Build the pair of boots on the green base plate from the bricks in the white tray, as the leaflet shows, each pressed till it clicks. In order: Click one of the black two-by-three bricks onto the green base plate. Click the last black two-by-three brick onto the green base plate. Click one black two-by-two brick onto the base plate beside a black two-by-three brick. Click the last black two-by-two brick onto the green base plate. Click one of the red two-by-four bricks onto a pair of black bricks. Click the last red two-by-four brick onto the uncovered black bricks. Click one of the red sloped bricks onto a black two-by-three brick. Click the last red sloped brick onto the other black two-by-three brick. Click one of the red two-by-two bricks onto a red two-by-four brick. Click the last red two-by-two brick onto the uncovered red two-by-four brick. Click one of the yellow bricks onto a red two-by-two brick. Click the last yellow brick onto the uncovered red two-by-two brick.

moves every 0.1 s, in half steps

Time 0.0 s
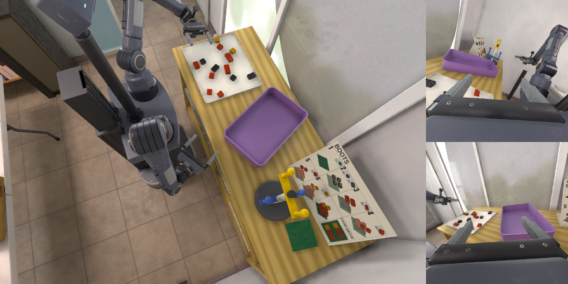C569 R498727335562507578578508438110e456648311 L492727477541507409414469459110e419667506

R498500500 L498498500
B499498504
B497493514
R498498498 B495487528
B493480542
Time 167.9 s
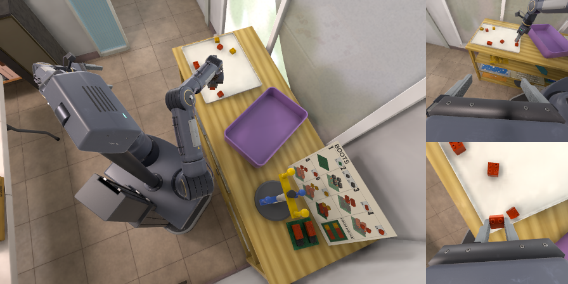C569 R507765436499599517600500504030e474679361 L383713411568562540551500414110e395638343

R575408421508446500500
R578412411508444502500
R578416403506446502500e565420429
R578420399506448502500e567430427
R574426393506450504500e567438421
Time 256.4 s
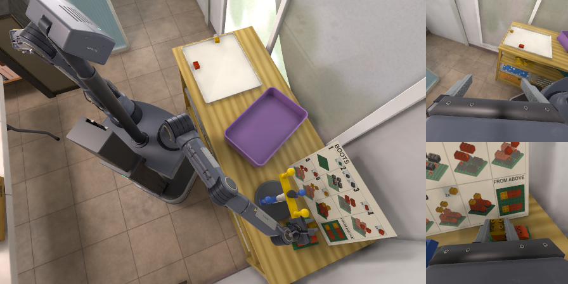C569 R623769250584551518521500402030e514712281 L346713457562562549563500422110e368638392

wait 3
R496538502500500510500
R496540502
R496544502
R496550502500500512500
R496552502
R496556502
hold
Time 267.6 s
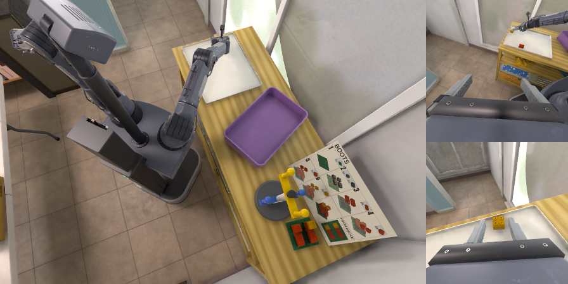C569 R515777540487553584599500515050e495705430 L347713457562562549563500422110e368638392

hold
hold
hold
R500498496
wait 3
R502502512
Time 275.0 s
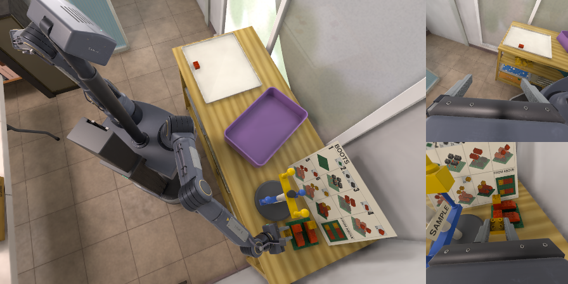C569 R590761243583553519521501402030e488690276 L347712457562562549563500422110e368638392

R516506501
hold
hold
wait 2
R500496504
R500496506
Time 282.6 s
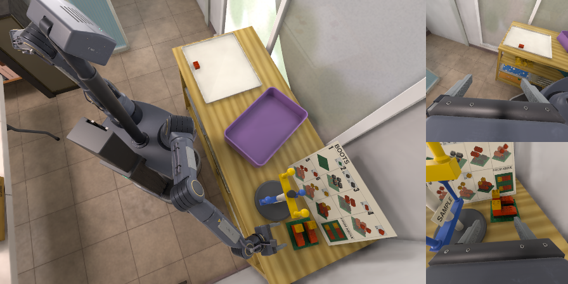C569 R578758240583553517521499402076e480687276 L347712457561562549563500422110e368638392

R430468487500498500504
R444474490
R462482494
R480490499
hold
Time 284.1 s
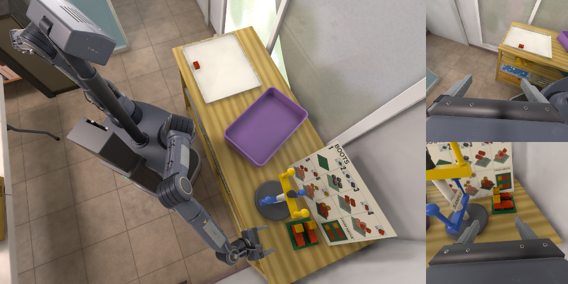C569 R565753238583553518521499402080e472682277 L347712457562562549563500422110e368638392

done
